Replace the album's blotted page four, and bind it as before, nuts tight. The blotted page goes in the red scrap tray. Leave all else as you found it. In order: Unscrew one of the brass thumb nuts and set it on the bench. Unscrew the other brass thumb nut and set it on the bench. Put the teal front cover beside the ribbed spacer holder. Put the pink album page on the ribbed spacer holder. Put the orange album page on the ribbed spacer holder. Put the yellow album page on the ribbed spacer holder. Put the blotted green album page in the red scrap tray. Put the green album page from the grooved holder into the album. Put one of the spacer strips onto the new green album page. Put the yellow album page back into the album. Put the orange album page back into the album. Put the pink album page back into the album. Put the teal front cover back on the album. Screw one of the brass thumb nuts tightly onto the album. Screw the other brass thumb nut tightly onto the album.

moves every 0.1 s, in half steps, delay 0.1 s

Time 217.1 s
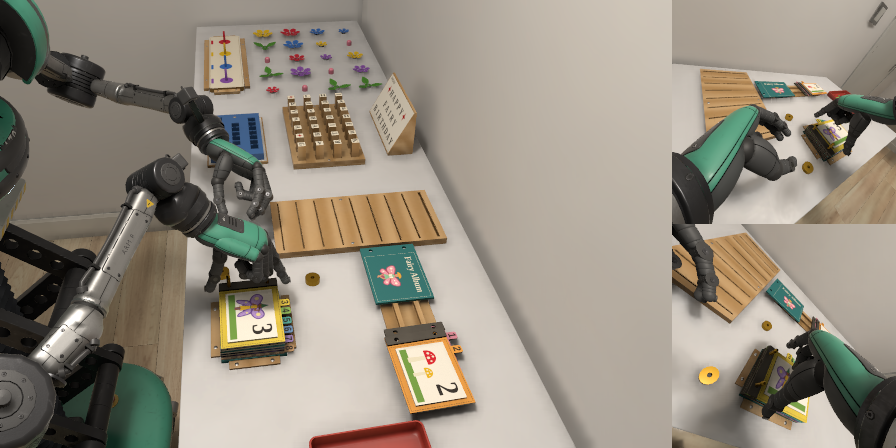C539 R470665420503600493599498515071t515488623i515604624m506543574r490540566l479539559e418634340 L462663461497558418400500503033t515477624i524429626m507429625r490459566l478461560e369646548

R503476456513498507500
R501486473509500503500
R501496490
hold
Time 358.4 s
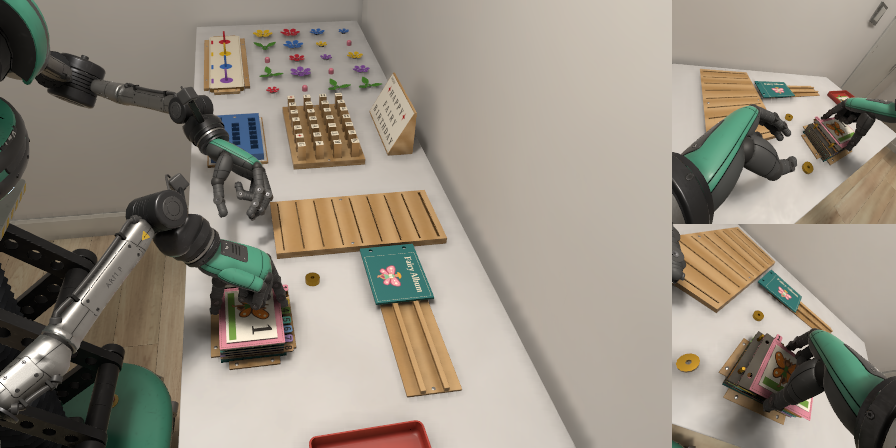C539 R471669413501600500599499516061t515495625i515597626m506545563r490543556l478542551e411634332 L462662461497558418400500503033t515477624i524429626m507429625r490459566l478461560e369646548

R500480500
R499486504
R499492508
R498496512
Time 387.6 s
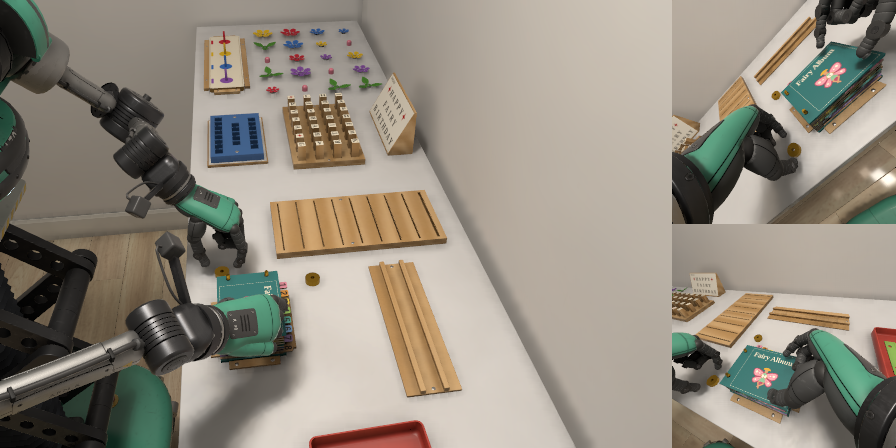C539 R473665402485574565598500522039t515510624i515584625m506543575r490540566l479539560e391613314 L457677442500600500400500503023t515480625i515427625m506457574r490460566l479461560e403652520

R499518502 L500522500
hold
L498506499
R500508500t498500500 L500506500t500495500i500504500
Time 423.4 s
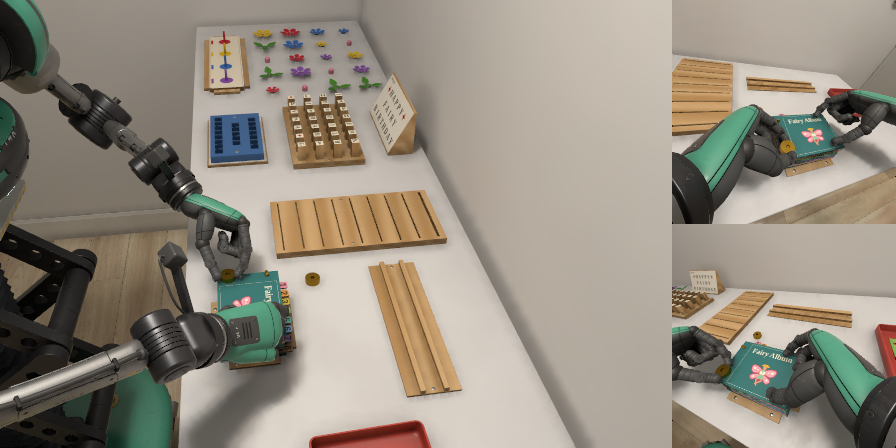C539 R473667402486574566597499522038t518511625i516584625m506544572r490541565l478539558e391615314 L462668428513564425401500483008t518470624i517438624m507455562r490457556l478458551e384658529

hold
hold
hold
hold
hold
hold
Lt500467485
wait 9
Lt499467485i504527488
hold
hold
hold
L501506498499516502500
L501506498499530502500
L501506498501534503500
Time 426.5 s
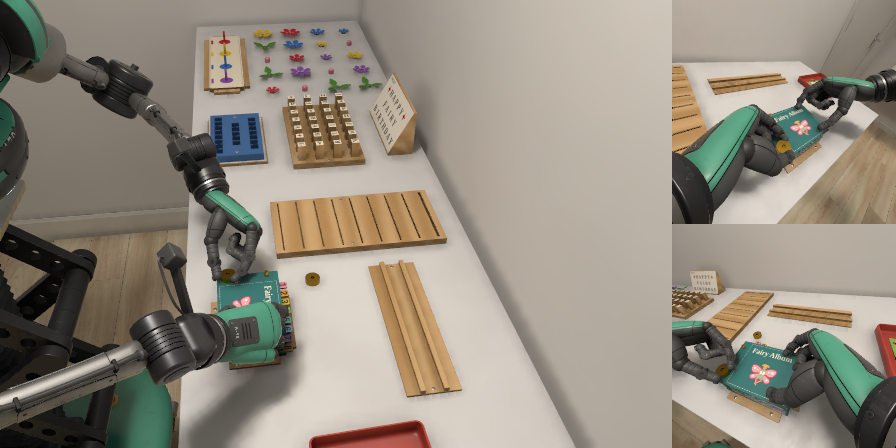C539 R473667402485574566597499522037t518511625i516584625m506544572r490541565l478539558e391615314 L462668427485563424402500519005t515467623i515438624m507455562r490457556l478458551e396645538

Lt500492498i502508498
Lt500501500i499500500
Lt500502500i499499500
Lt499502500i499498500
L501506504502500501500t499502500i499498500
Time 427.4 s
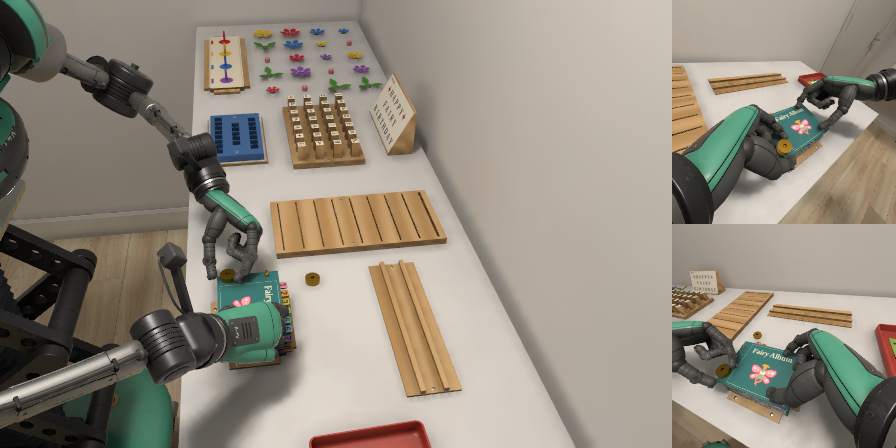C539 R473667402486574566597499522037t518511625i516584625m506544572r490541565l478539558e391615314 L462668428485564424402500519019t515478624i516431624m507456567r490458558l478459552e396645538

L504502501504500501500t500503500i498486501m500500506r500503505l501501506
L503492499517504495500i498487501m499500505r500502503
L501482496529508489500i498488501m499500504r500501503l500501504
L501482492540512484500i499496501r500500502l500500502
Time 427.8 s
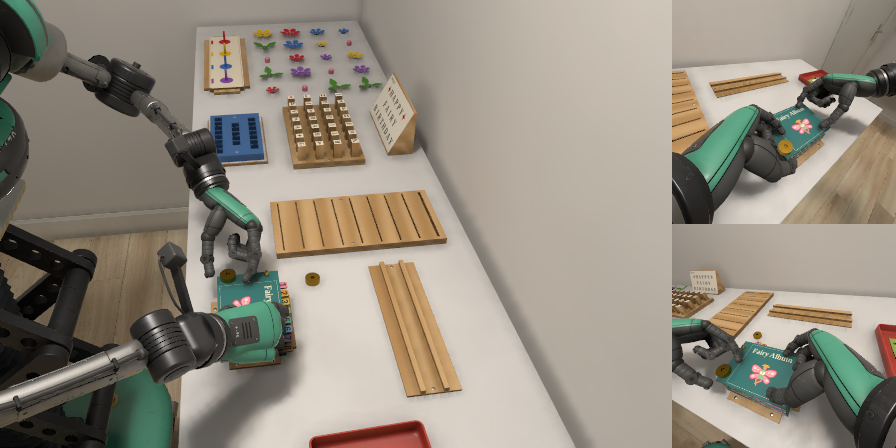C539 R473667402486574566597499522038t518511625i516584625m506544572r490541565l478539558e391615314 L462667428486572432402501522029t514480624i514416625m506456573r490461563l479461558e399643537

L499488491547514483500i501507500m500500501
L499490491551516482500i501510500r500499501
L500492489552516480500i501508500r500499501
L500494489552516480500i500504500r500499501
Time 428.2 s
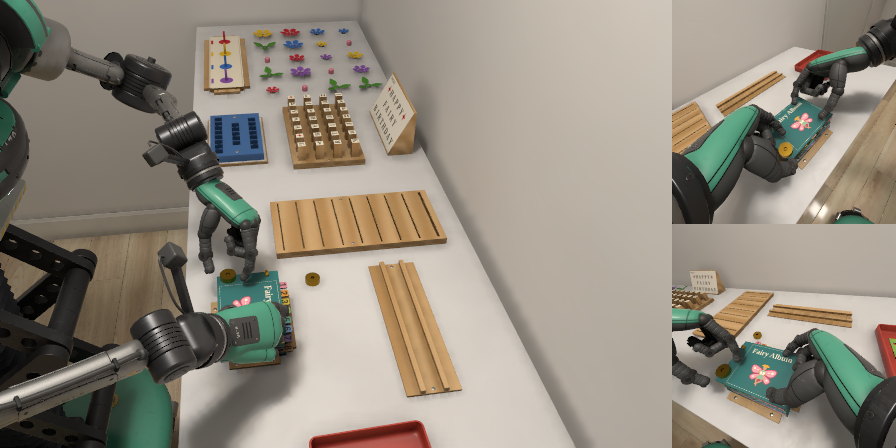C539 R473667402486574566597499522038t518511625i516583625m506544572r490541565l478539558e391615314 L462665427492593464406504533026t514481624i515424625m506456574r490460565l478461559e411638530

L499498491549514481500
L499504491544512484500e544470458
L498510493534510487500e534476465
L501508496520506492500
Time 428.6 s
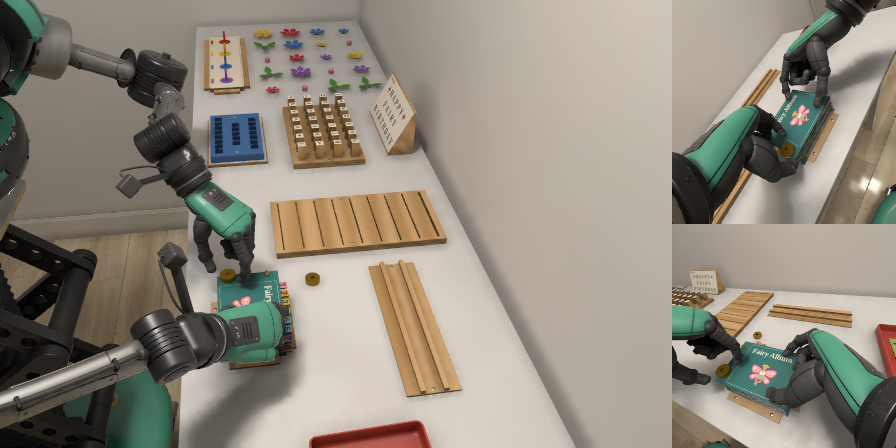C539 R473667402486574566597499522038t518511625i516583625m506544572r490541565l478539558e391615314 L462666427501600493409503542025t514481624i515425625m506456574r490460566l479461559e418633523

L501504498
hold
hold
L512502502498498499500
L524502504
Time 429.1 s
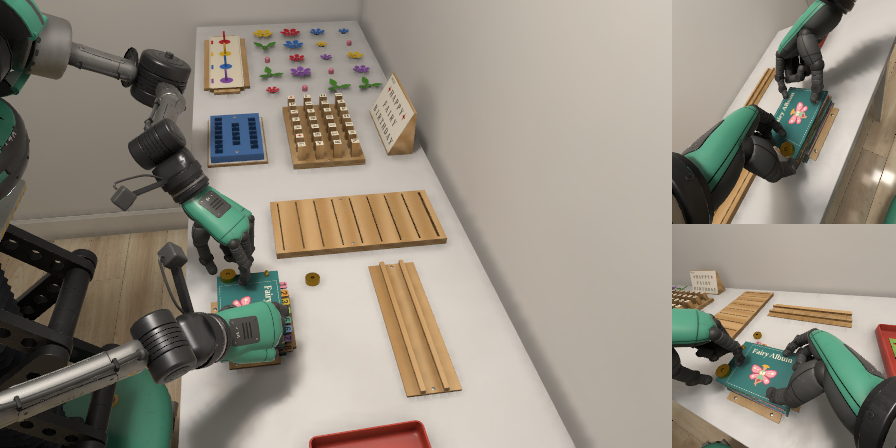C539 R473667402486574566597499522038t518511625i516584625m506544572r490541565l478539558e391615314 L463667426503600499410503544025t514481624i515425625m506456574r490460566l479461559e421632521

L529502508
L528502510
L531500502t500497500
L534500489
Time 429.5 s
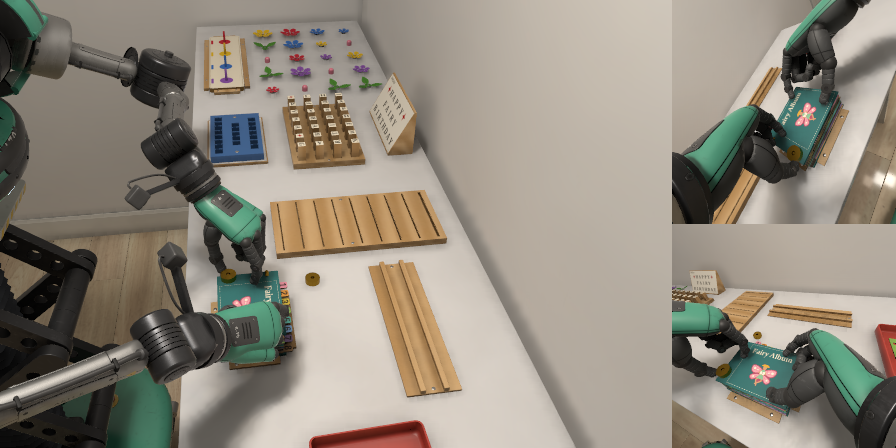C539 R473667402486574566597499522037t518511625i516584625m506544572r490541565l478539558e391615314 L468667428503600498410503543030t515485624i515425625m506456574r490460566l479461559e421631521

L526500473t501494500
L516500466t503490500
L510500472t506484500
Lt511478500
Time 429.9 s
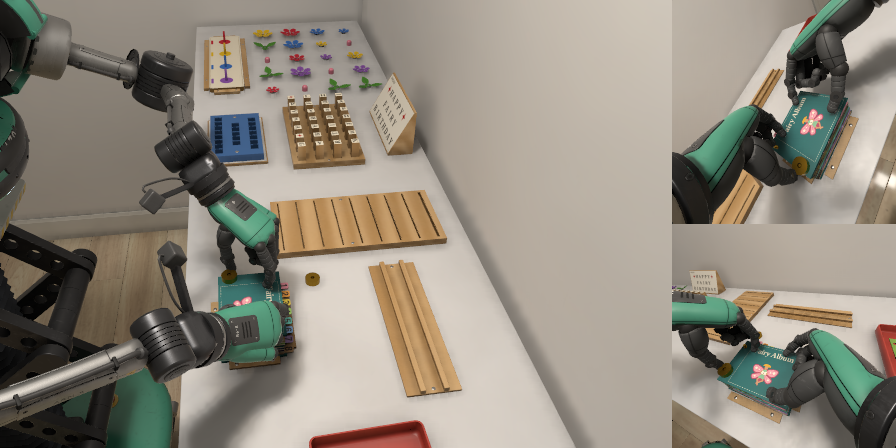C539 R473667402485574565597499522038t517511625i516584625m506544572r490541565l478539558e391615315 L472667425503600499410503543041t505497624i515426625m506456574r490460566l479461559e423631516

Lt514473500
Lt516470499
Lt517467498
Lt519464497
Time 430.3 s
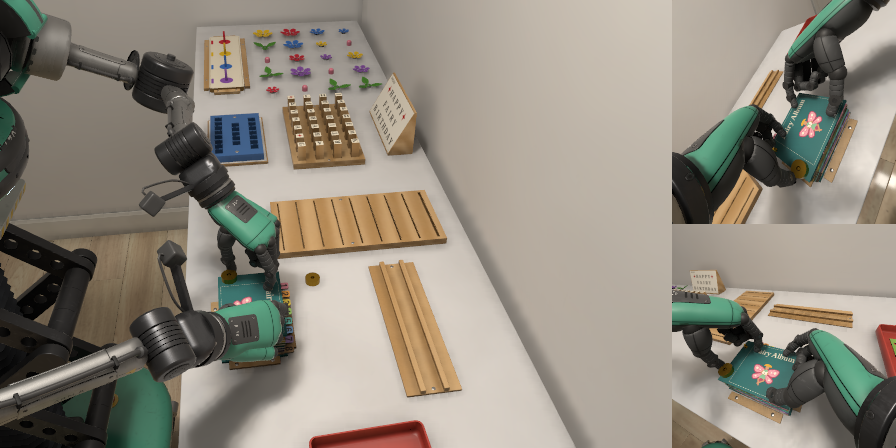C539 R473667402485574565597499522038t517511625i516584625m506544572r490541565l478539558e391615314 L472667425503600499410503544040t506496624i515425625m506456574r490460566l479461559e423631516

Lt520462495i500501500
Lt519470494
Lt519477495
Lt511486498i501508499m500500499l500500499
Lt509484497i502515497m500500497r500500497l500500497
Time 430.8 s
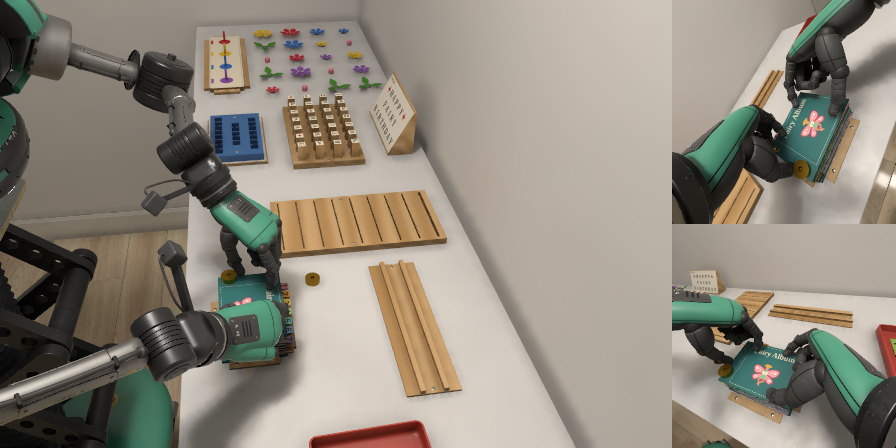C539 R473667402485574565597499522038t517510625i516584625m506544572r490541565l478539558e391615314 L473667425503600499410503544026t508482624i515426625m506456574r490460566l479461559e423631516

L496500494t508489498i501511498l501500497
L485498524t509497501i499493501m500500501r500500501l501500501
L487490544497496501500t510498501i498489502r500500502l500500502e483494547
L504474537499490502500t508502501e494484528
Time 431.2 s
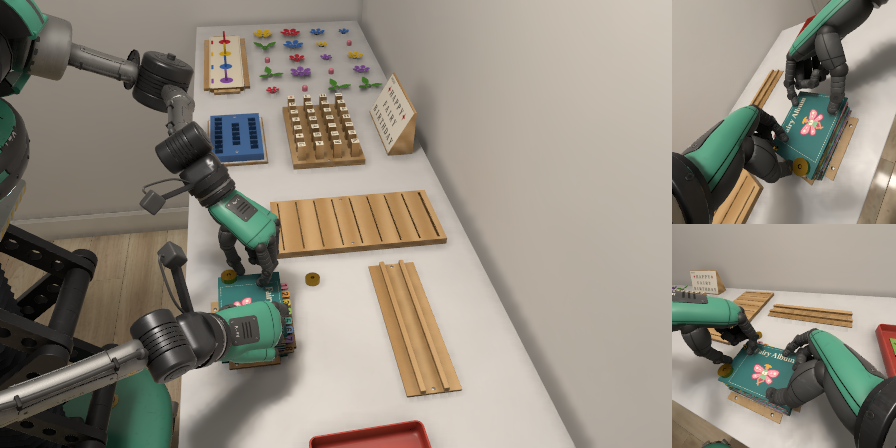C539 R473667402485574566597499522038t518510625i516583625m506544572r490541565l478539558e391615314 L471667428503600498410503544018t513477624i516432625m506456573r490460564l479461558e421630521

L536468525499480502500t502501500m500500501r500500501l500500501e509482499
L574480524501464503500t499501500e519484475
L597502530502452505500e522490463
L601518532502450505500e520494456
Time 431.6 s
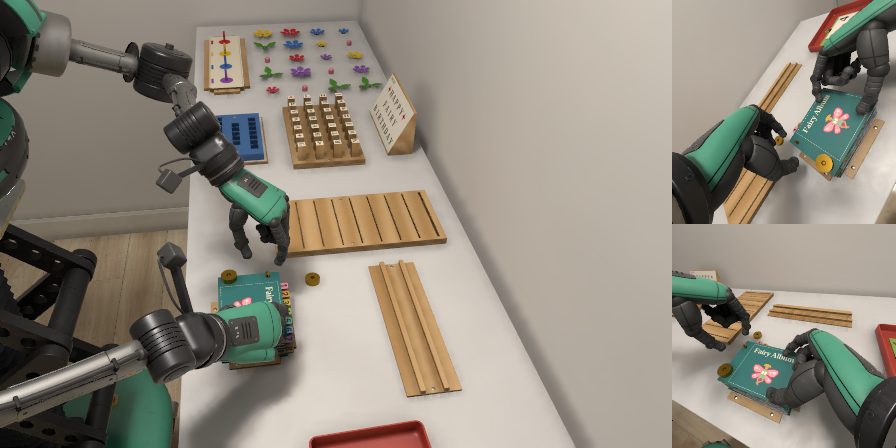C539 R473667402485574566597499522038t518511625i516584625m506544572r490541565l478539558e391615314 L482662435502600499403502525023t516479624i515426625m506456574r490460566l479461559e424627518

L582534525501460503500t499500500e512502460
L544550513500478500500e500512475
L514552503e494518492
L502532501
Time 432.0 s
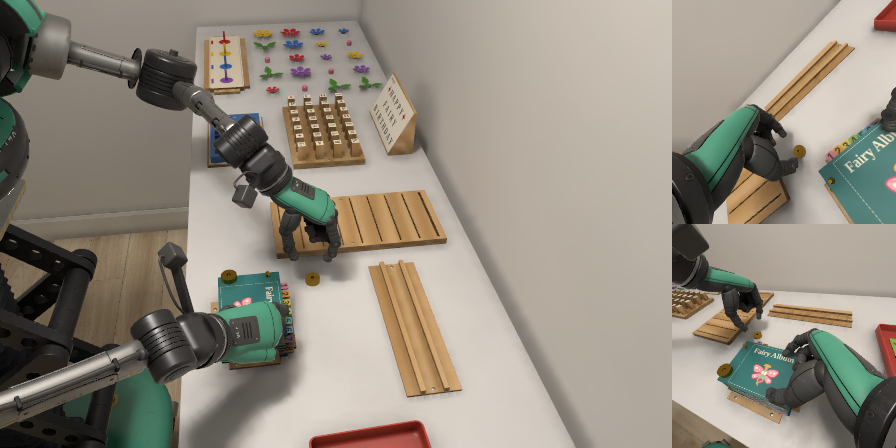C539 R473667402485574566597499522038t518510625i516583625m506544572r490541565l478539558e391615314 L495670439499600499400499501023t515480624i515426625m506456574r490460566l479461559e425629512

hold
hold
hold
L499520502502500501500
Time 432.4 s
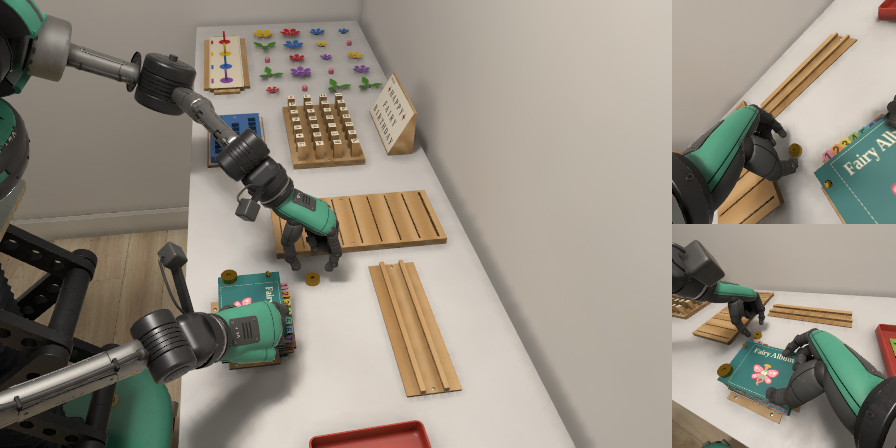C539 R473667402485574566597499522038t518511625i516583625m506544572r490541565l478539558e391615314 L495672439500600499400500501023t515480624i515426625m506456574r490460566l479461559e425629512

L501538503
L502536501
L502524501
L500512500
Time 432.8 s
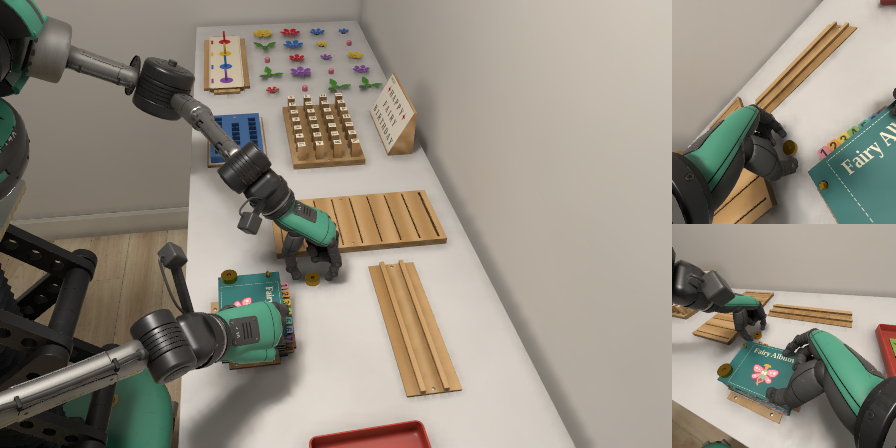C539 R473667402485574566597499522038t518511625i516584625m506544572r490541565l478539558e391615314 L496679440500600500400500501023t515480624i515427625m506456574r490460566l479461559e424632512

hold
hold
Lt500497500i500502500
Lt500492500i500507500
Lt500488500i501511500
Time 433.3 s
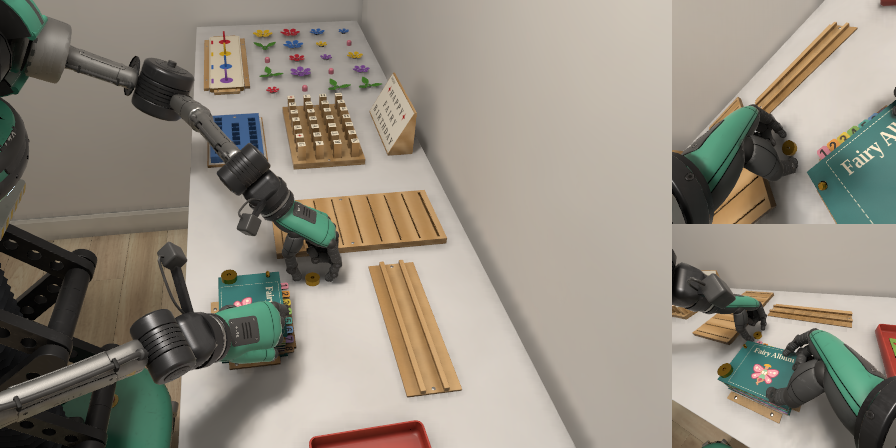C539 R473667402485574566597499522038t518511625i516584625m506544572r490541565l478539558e391615314 L496679440501600500400501501021t515477624i515427625m506456574r490460566l479461559e424632512

Li501512500
Lt500496499i501506499
L497510501501500503500t501491497i502511497m500500497r500500497l500500497
Lt501487496i502515496
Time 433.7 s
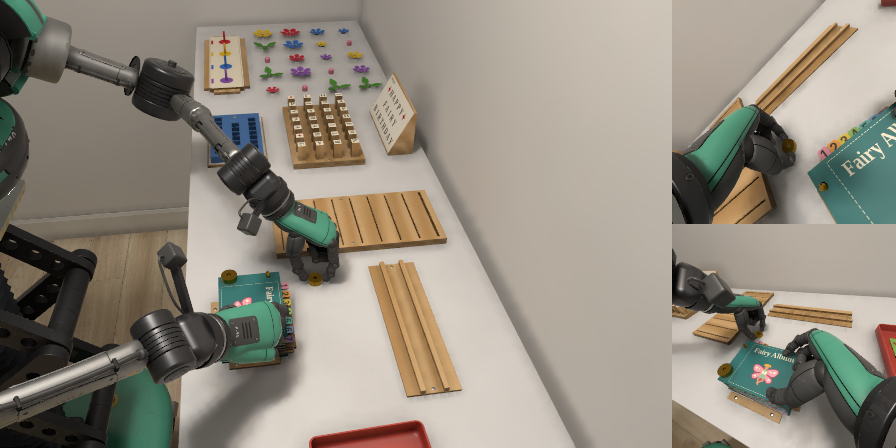C539 R473667402485574566597499522038t518511625i516584625m506544572r490541565l478539558e391615314 L496679440501600500400501501009t515469624i516434625m506456574r490460565l479461559e424632512

Lm500500497r500500497l501500497
L496508499m500500497r500500497l501499498
Li502514496m500500497l501499498
Lm500500497r500500497l500500498
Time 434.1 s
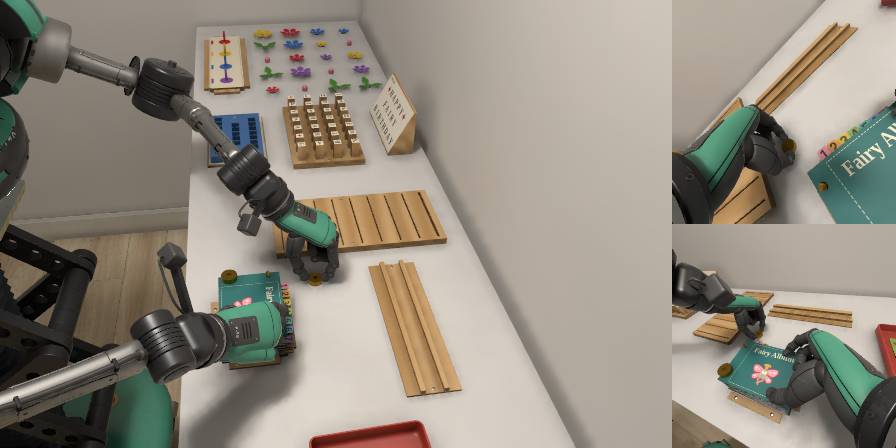C539 R473667402486574566597499522038t518511625i516584625m506544572r490541565l478539558e391615314 L496678440501600500400501501008t515468624i515435625m506456569r491460561l479460555e424632512

Lm500500497r500500497l500500498
hold
Lm500500497r500499497l500499498
hold
Lm500500497l500499498
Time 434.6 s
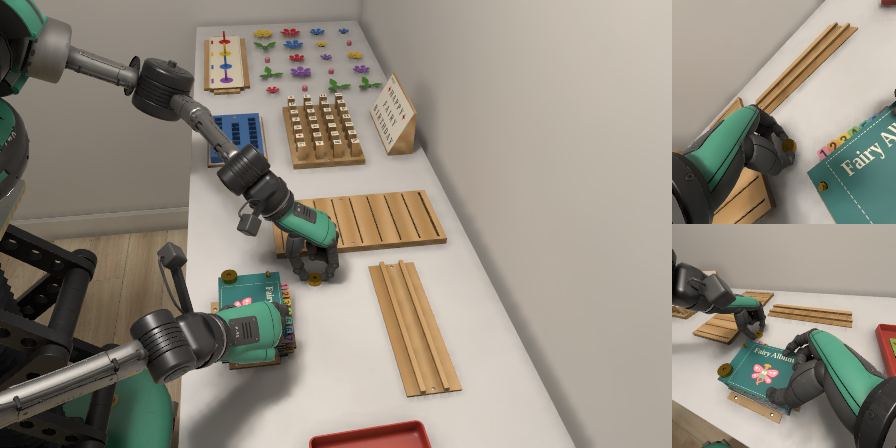C539 R473667402486574566597499522038t518511625i516584625m506544572r490541565l478539558e391615314 L496679440501600500400501501008t515468624i516435625m506456565r491459557l479459552e424632512

L498498499m500499498r499499499
L497484501
L500458500
L498436499t502487496r500498499
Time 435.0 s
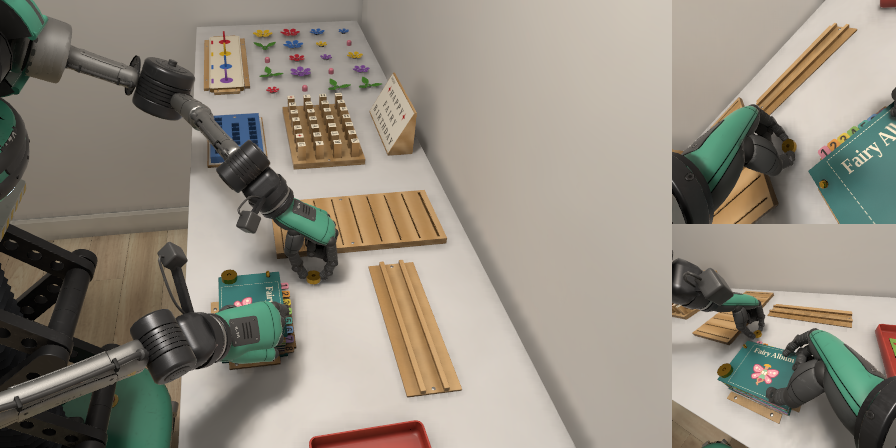C539 R473667402485574566597499522038t518511625i516584625m506544572r490541565l478539558e391615314 L495675440500600500400500501008t515468624i516435625m506455563r490458557l478459551e424631512

L487424493500506500500e513468507
L471426486500512500500e511468512
L451450476500522500500
L434482470502528501500
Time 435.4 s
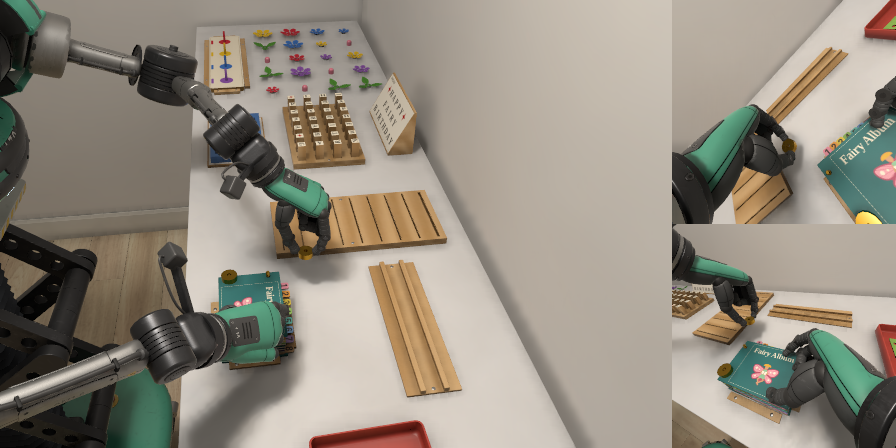C539 R473667402485574566597499522038t518511625i516584625m506544572r490541565l478539558e391615314 L489660437500600500401500510008t516468624i516435625m506455563r490457556l478459551e426625515

L433498468502528501500
L444500474499524502500
L467500484499514502500
L489500494
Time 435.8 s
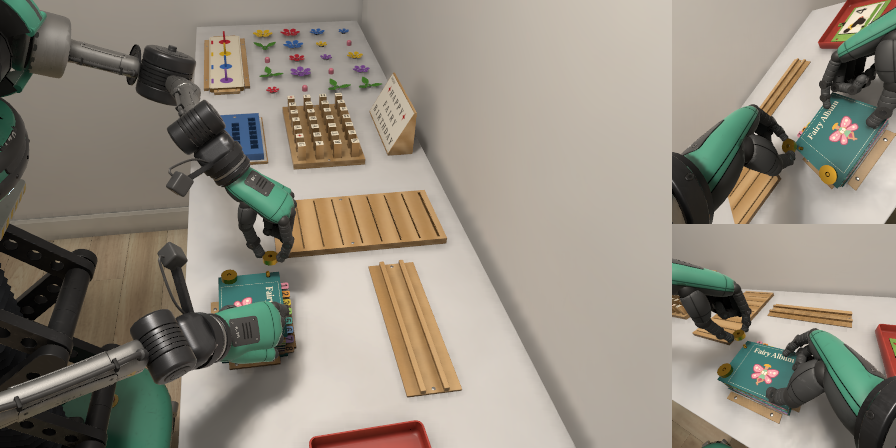C539 R473667402485574566597499522038t518511625i516584625m506544572r490541565l478539558e391615314 L478660431500600501404500527008t516468624i516435625m506455563r490457556l478459551e425627516

hold
hold
L504514495
L505526491497500501500
L503520492
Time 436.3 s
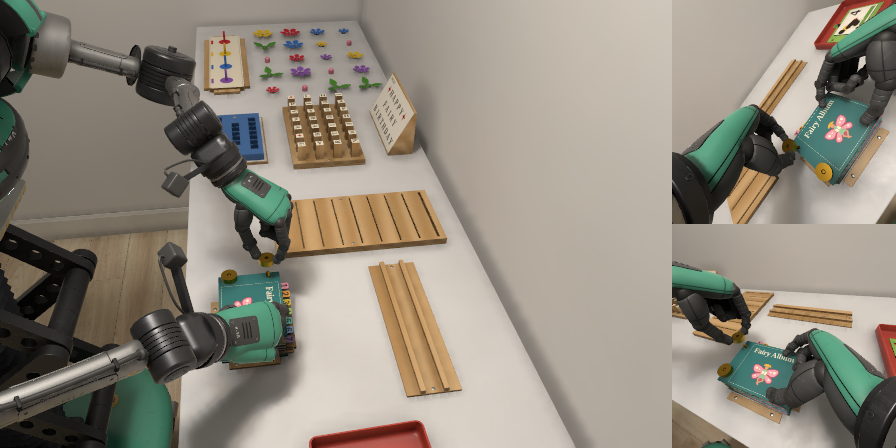C539 R473667402485574566597499522038t518511625i516584625m506544572r490541565l478539558e391615314 L478661431500600501404500527008t516468624i516435625m506455563r490457556l478459551e424628516

hold
hold
hold
L502502501
L499504502
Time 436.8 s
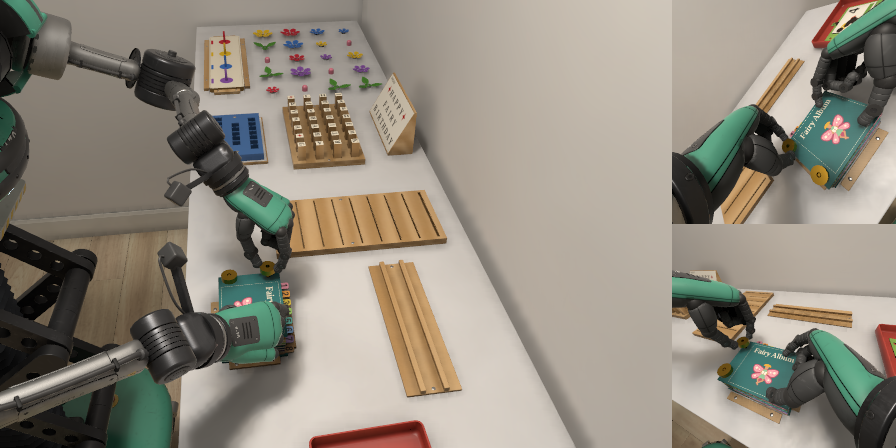C539 R473667402485574566597499522038t518511625i516584625m506544572r490541565l478539558e391615314 L478664430499600500404500527008t516468624i516435625m506455563r490457556l478459551e424629515

L499506502
hold
L503504499
hold
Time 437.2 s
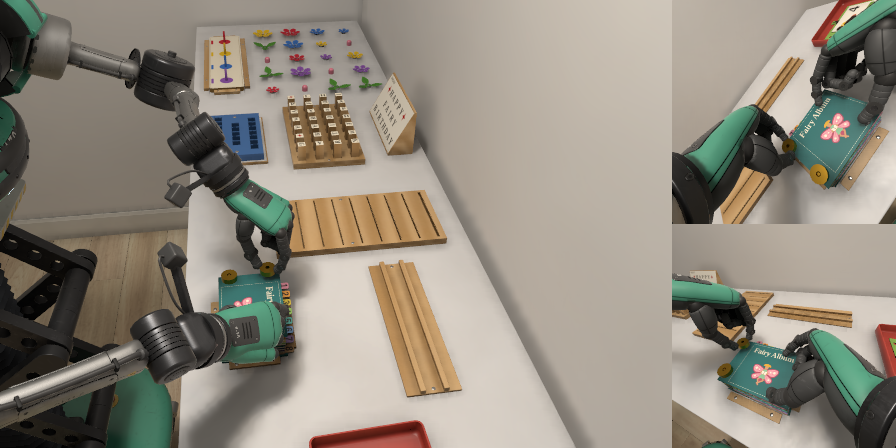C539 R473667402485574566597499522038t518511625i516584625m506544572r490541565l478539558e391615314 L478665430499600500404500527008t516468624i516435625m506455563r490457556l478459551e424629516

L500502500
L499502502
hold
L501502498
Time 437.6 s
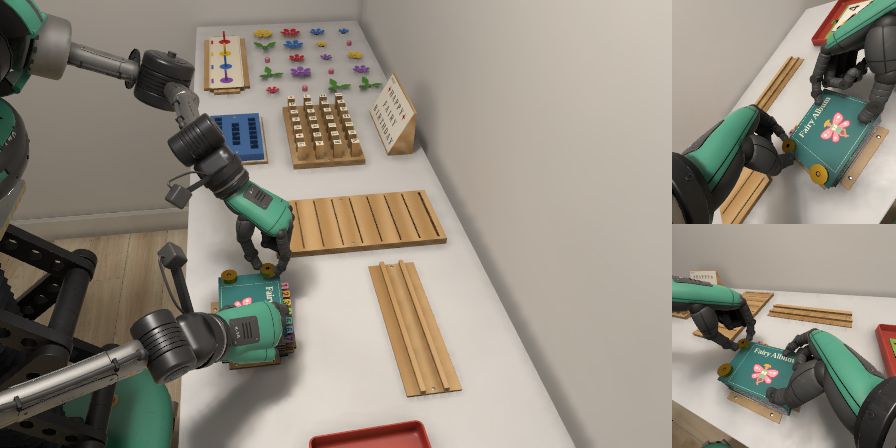C539 R473667402485574566597499522038t518511625i516584625m506544572r490541565l478539558e391615314 L478665430499600500404500527008t516468624i516435625m506455563r490457556l478459551e424629516

hold
L501502498
hold
L500502500500502500500
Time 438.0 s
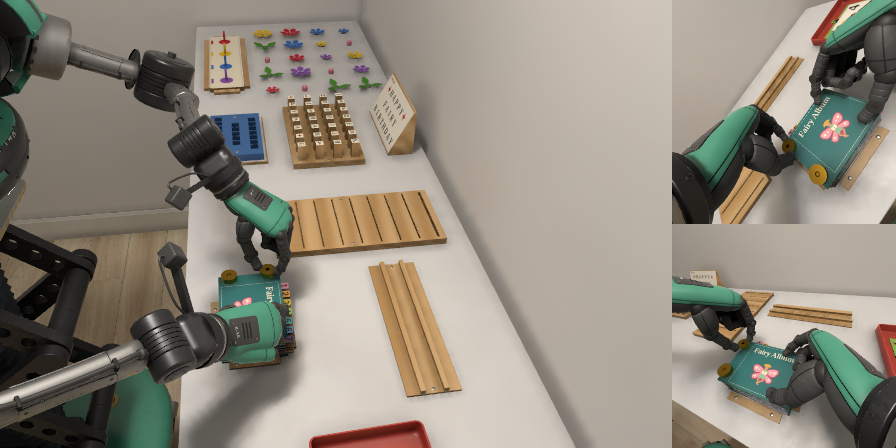C539 R473667402485574566597499522038t518511625i516584625m506544572r490541565l478539558e391615314 L478665430499600500404499527008t516468624i516435625m506455563r490457556l478459551e424630516

L502502501501516498500
L502502501501530498500
L502500501498536499500e496488522
L502500501498534499500
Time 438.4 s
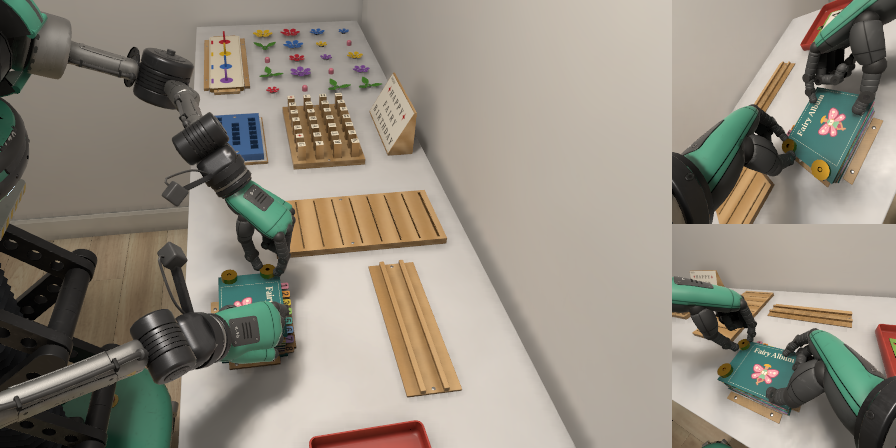C539 R473667402486574566597499522038t518511625i516584625m506544572r490541565l478539558e391615314 L478666430500600500409500541008t516468624i516436625m506455563r490457556l478459551e423629518

L501500498500522500500
hold
L501500498
hold
Lt500490497i501510497
Lt500497499i500503499
Lt500501500i500499500
L500498500t500501500
Lt500502500i500498500
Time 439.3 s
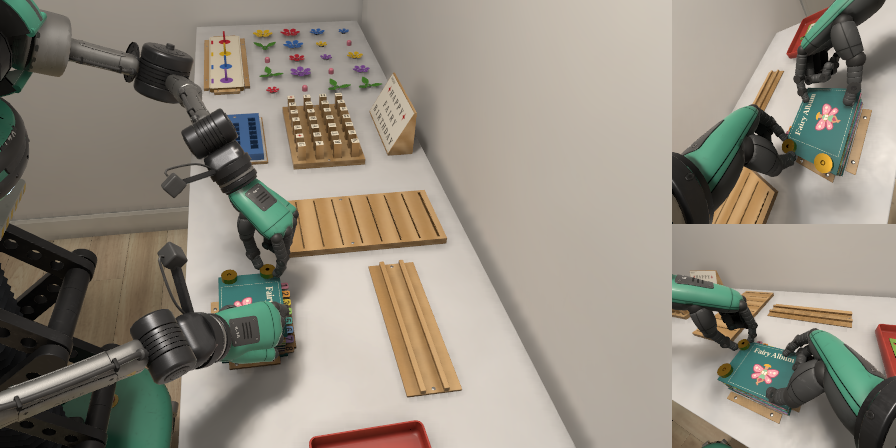C539 R473667402486574566597499522038t518511625i516584625m506544572r490541565l478539558e391615314 L478666430500600500415500552010t516470624i515434625m506455563r490457556l478459551e423628520

Lt500502500i500498500
Lt500507500i500494500m500500502r500501501l500501501
Lt500509500i500493500m500501506r500501502l501502503
Lt499508500m500500506r500502506l500502505
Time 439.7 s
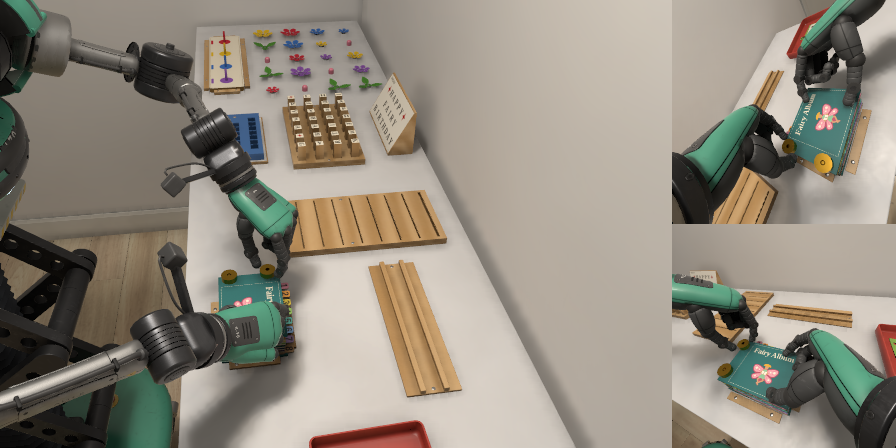C539 R473667402485574566597499522038t518511625i516584625m506544572r490541565l478539558e391615314 L478665430500600500415500552019t516476624i515428625m506456565r490458557l478460552e423628520

Lm500500506r500501504
Lm500500505r500501507
Lm500501505r500501505l501500502
Lr500501503
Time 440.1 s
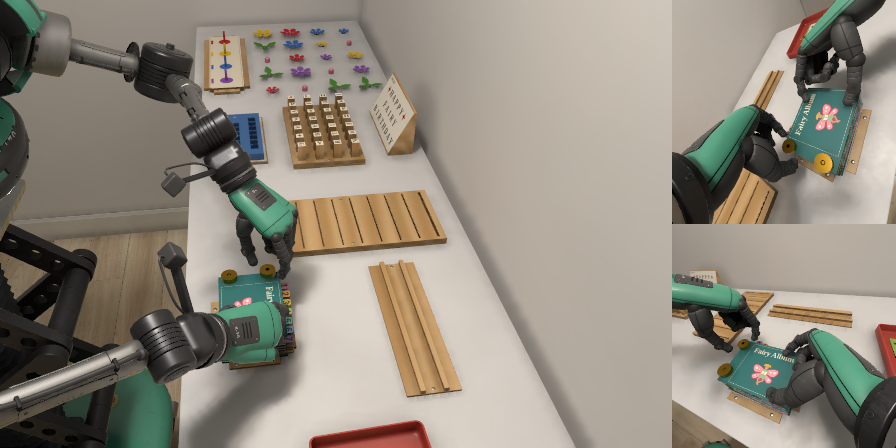C539 R473667402485574566597499522038t518511625i516584625m506544572r490541565l478539558e391615314 L478665430500600500415500552025t515480624i515426625m506456572r490459563l478461556e423628520

Lr500500502l501500502
Ll500500502
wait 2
L508502496497490497500l500500501
L515506495496480494500
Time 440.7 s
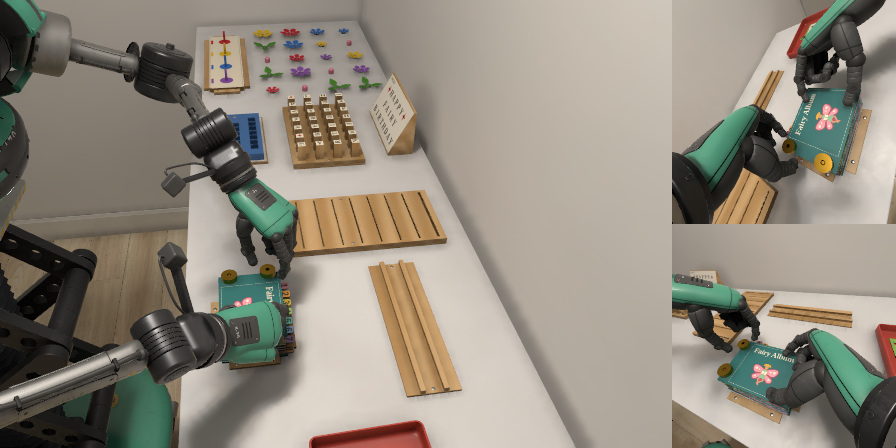C539 R473667402486574566597499522038t518511625i516584625m506544572r490541565l478539558e391615314 L478665430501600500414501551025t515481624i515426625m506457574r490460566l479461559e423628520

L525506500497484497500
L536504506
L538502501
L536502487
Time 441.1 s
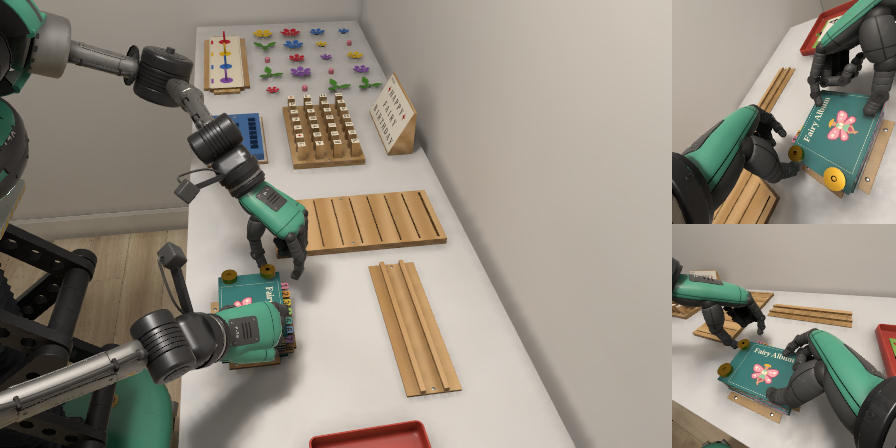C539 R473667402486574566597499522038t518511625i516584625m506544572r490541565l478539558e391615314 L484666430503600498410503543029t515485624i515426625m506457574r490460566l479461560e423629518

L526500473t501494500
L513500464t503492500
L489498464t506492500
L470500472t508496500
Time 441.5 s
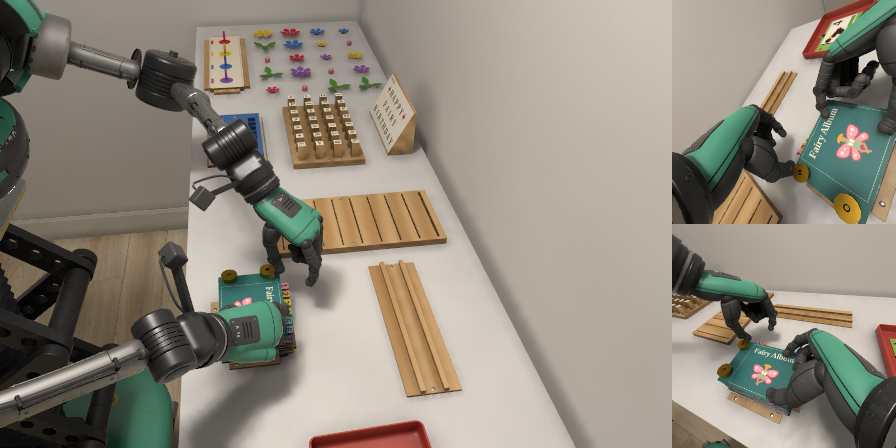C539 R473667402485574566597499522038t518510625i516583625m506544572r490541565l478539558e391615314 L489666426503600498410503544023t510479624i515426625m506457574r490460566l479461560e425628513

L460502492t507501501e497502508
L462502510t505505501
L475502527t502508501
L489504536t499510501
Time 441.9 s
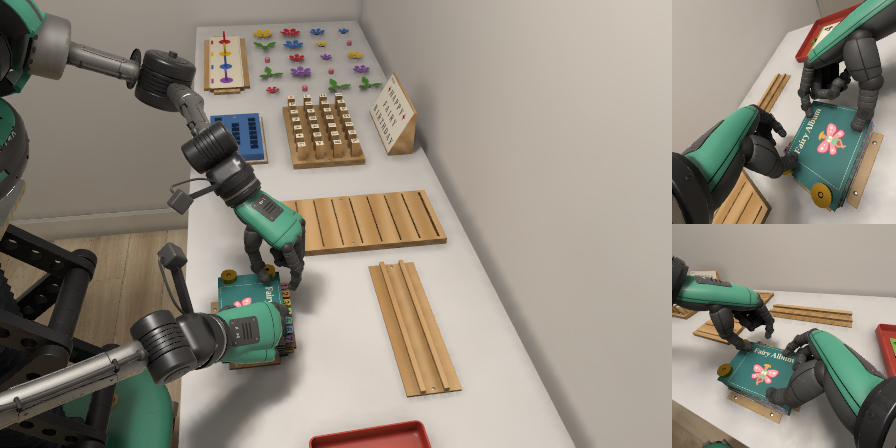C539 R473667402485574566597499522038t518511625i516584625m506544572r490541565l478539558e391615314 L481666425503600497410504543018t521474624i515426625m506457574r490460566l479461560e424629515

L511504534502500501500t496510501
L527502525t492507501
L535502508t491502500
L537502492t492496500
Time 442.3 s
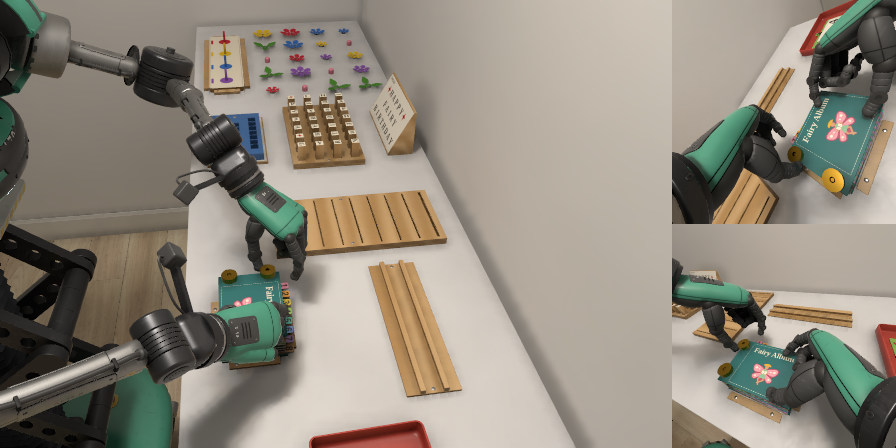C539 R473667402486574566597499522038t518511625i516584625m506544572r490541565l478539558e391615314 L485666430503600498410503543033t517490625i515426625m506457574r490460566l479461560e423628518

L528500474t495492499
L513498464t500490499
L491498465t504490500
L471500475t507492500
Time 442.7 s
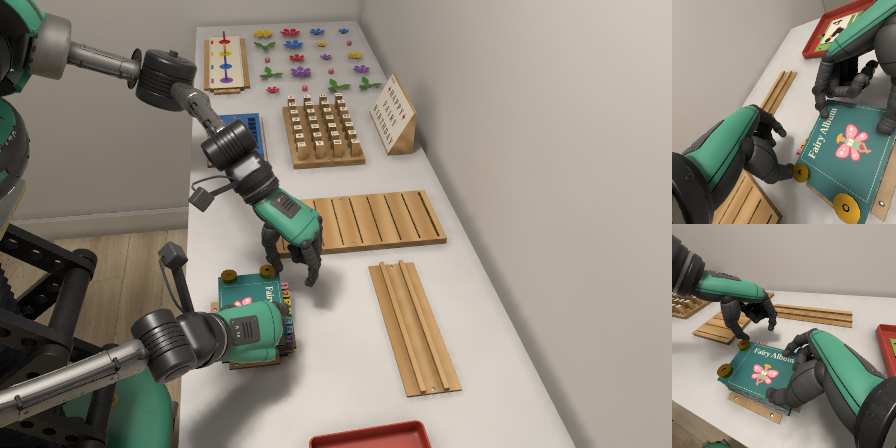C539 R473667402485574566597499522038t518510625i516583625m506544572r490541565l478539558e391615314 L488666425503600498410503543023t507479623i515426625m506457574r490460566l479461560e426628512

L461502490t509498501
L461502507t508503501e493502521
L474504525t506509502
L489504536t502513502
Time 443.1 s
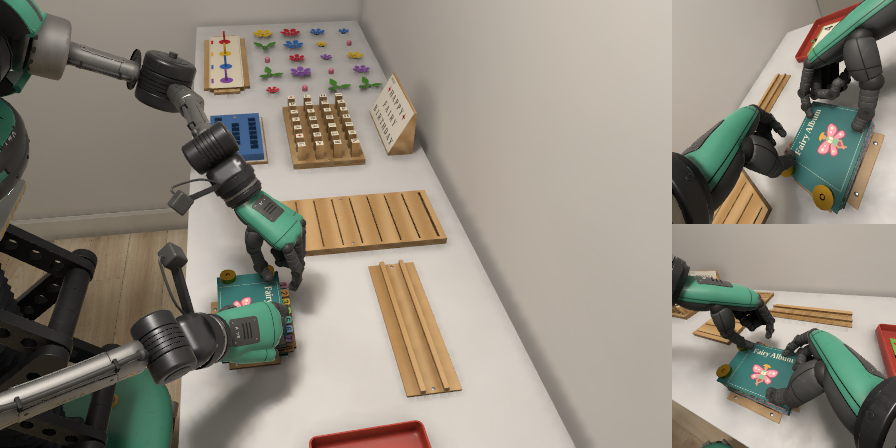C539 R473667402485574566597499522038t518510625i517583625m506544572r490541565l478539558e391615314 L482666424503600498410504544013t519469623i515426625m506457574r490460566l479461560e425629513

L508504537t497515502
L526504528t492515502
L537504515t491512501
L539502497t490503500
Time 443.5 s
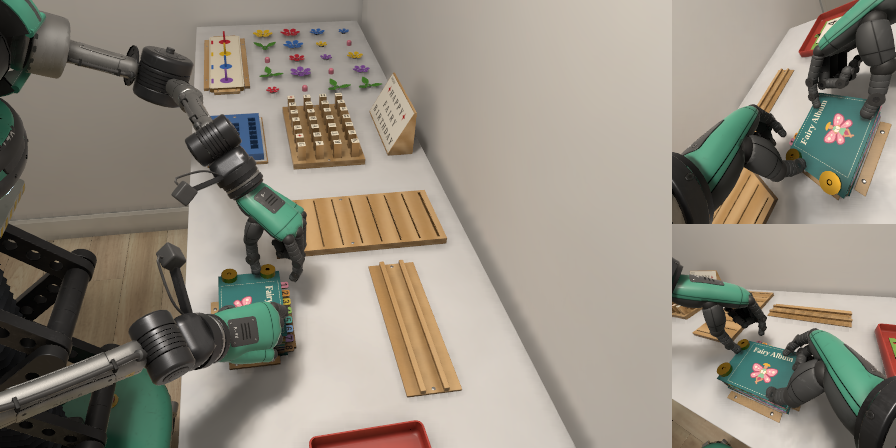C539 R473667402486574566597499522038t518511625i516584625m506544572r490541565l478539558e391615314 L484666430503600498410503543037t523493625i515426625m506457574r490460566l479461560e423628517

L531502479t489493500
L518502466t489483500
L497500465t495476500
L478500473t504473500
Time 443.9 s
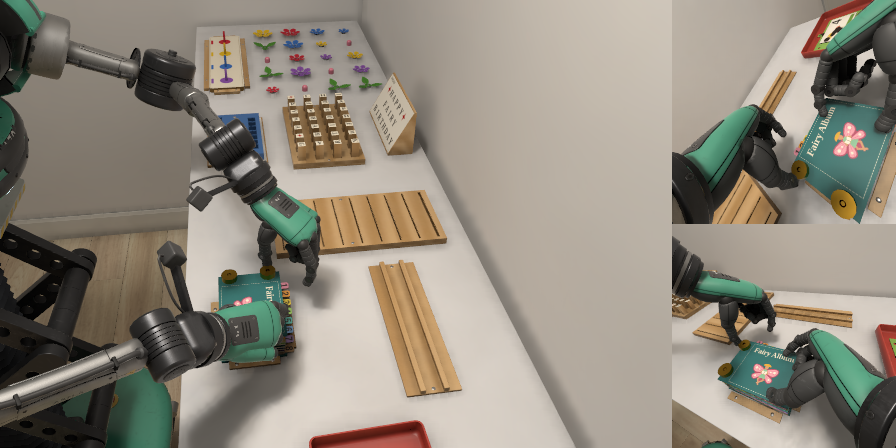C539 R473667402485574566597499522038t517511625i516584625m506544572r490541565l478539558e391615315 L488666426503600499410503543043t503499623i515426625m506457574r490460566l479461560e425628513

L465500485t512475500
L464500500t517482500
L470500513t522488500e493500527
L482500521t522496501
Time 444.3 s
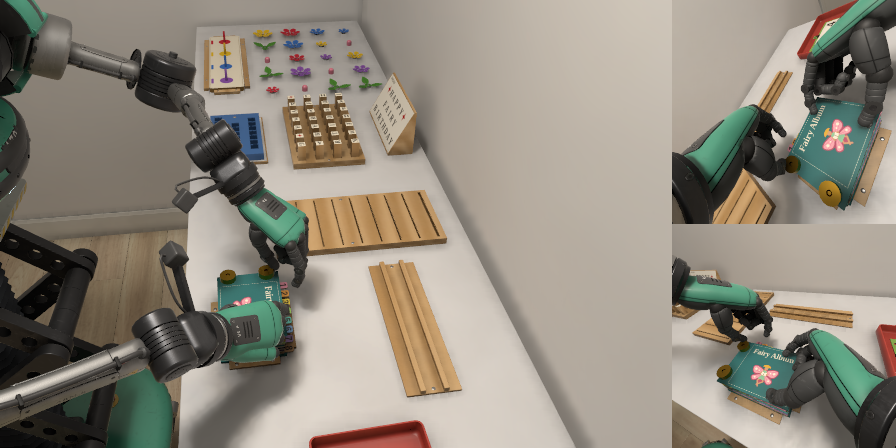C539 R474667402485574566597500523039t517509625i516583625m506544572r490541565l478539558e391615314 L482666427504600499410504544011t501468621i515426625m506457574r490460566l479461560e424629516

L500500519t522503502
L516500510t518509503
L525500496t516513503
L526502482t513513502
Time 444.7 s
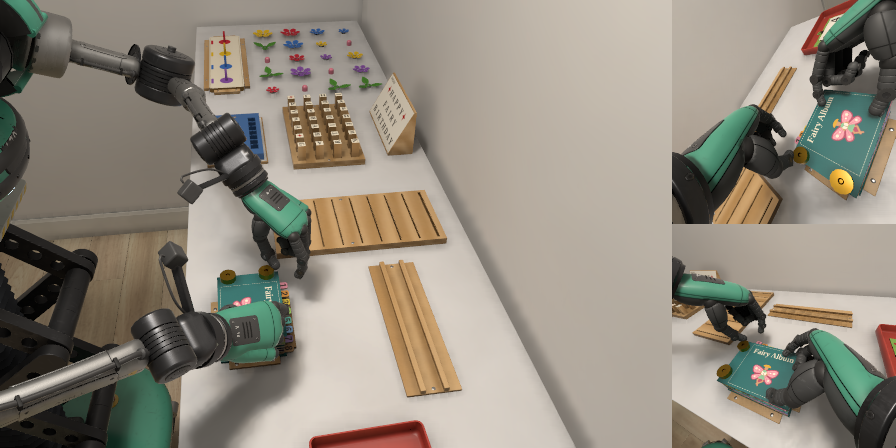C539 R473667402485574566597499522038t518510625i516583625m506544572r490541565l478539558e391615314 L486666431503600498410503543016t517472623i515426625m506457574r490460566l479461560e424628518

L520502469t510510501
L508502460t509507501
L486500463t508506501
L468500476t503507501
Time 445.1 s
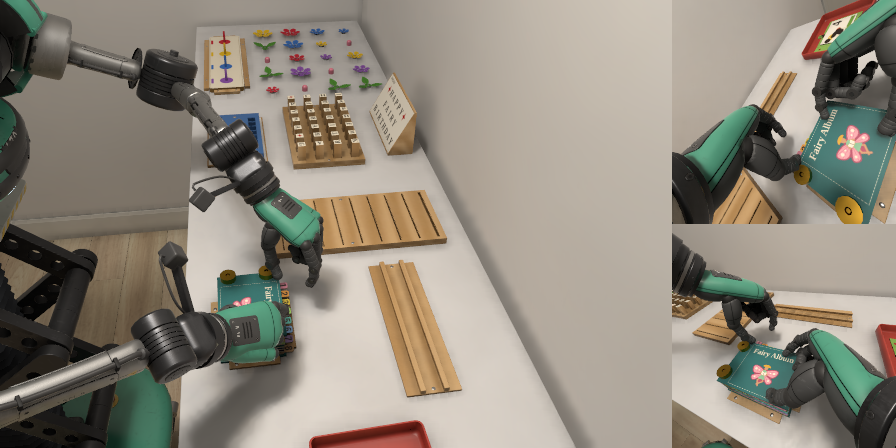C539 R473667402485574566597499523039t518510625i517583625m506544572r490541565l478539558e391615314 L488666424503600498410503544025t526481624i515426625m506457574r490460566l479461560e426628512

L463500496t494502500
L469500510t490498500
L481502525t491497500
L492502533t493498500e491496533
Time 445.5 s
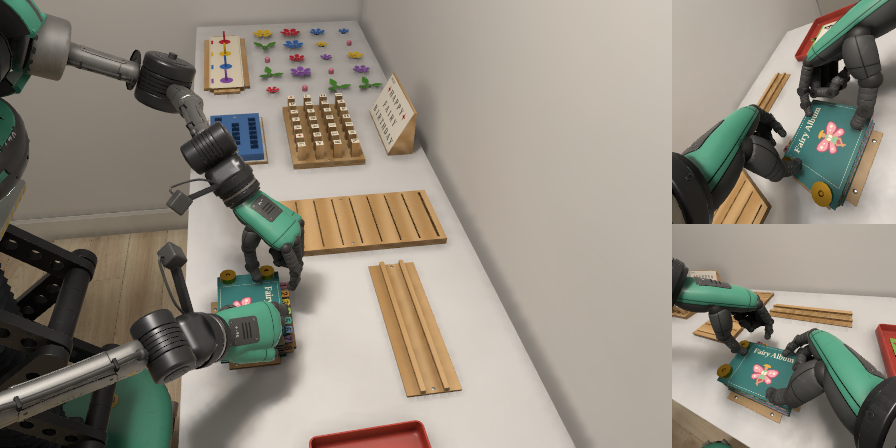C539 R473667402485574566597499522038t518510625i516584625m506544572r490541565l478539558e391615314 L481666426503600498410504543026t520482625i515426625m506457574r490460566l479461560e424629515

L512500532t494498500e496490524
L530500523t493498499
L538500507t494497499
L538500490t496494499
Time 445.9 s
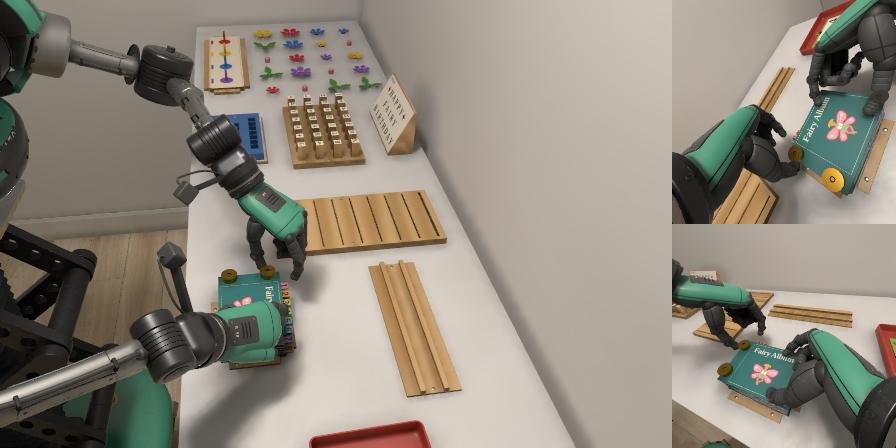C539 R473667402486574566597499522038t518511625i516584625m506544572r490541565l478539558e391615314 L484667431503600498410503543029t514485625i515426625m506457574r490460566l479461560e423628518

L527500471t499494499
L513500464t502495500
L490500469
L472500477t505499500
